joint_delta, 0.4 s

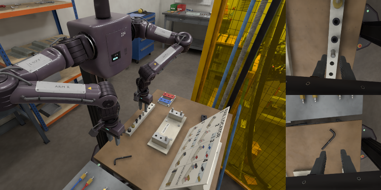R joints 109 77 -130 135 -71 -12 54, 301 -285 158, 0 1 -100, -100 -1 0, 32. L joints 81 16 -118 122 -68 -24 104, 250 45 78, 0 0 -100, -100 -2 0, 28. Torso joints 868. Base. Camera 658 -590 772, -43 67 -61, 84 54 0

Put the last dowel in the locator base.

L480495487474518486478500 B500500500
